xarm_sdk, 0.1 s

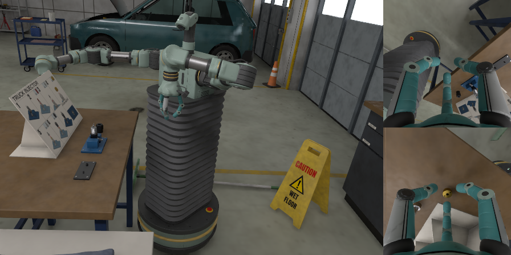R 562 -521 37, 1 4 -100, -69 72 2, 43, tips 0 -30 146, 26 15 146, -26 15 146. L 417 271 224, 0 0 -100, 89 45 0, 33, tips 0 24 146, 21 -12 147, -22 -13 147. Base. Camera 1237 1084 711, -70 -58 -42, -67 74 8
right.set_servo_cartesian([562.0, -520.8, 36.9, 178.7, 1.8, -136.2])
right.set_gripper_position(259)
right.move_thumb(0.0, -29.8, 146.4)
right.move_index(25.7, 14.5, 146.5)
right.move_middle(-25.7, 14.5, 146.5)
left.set_servo_cartesian([417.0, 270.6, 224.4, 180.0, -0.3, 116.5])
left.set_gripper_position(200)
left.move_thumb(0.0, 24.3, 146.2)
left.move_index(21.3, -12.5, 146.9)
left.move_middle(-21.8, -12.7, 146.8)
base.move(0.0, 0.0, 0.0)

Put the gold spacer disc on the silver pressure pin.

right.set_servo_cartesian([563.2, -516.7, 35.7, 178.6, 1.8, -136.2])
right.set_gripper_position(213)
right.move_thumb(0.0, -25.8, 146.4)
right.move_index(21.7, 12.5, 146.5)
right.move_middle(-21.7, 12.5, 146.5)
left.set_servo_cartesian([416.9, 270.6, 224.5, 180.0, -0.3, 116.5])
left.set_gripper_position(202)
left.move_thumb(0.0, 24.4, 146.1)
left.move_index(21.2, -12.6, 147.0)
left.move_middle(-22.2, -12.8, 146.5)
base.move(0.0, -0.1, 0.0)
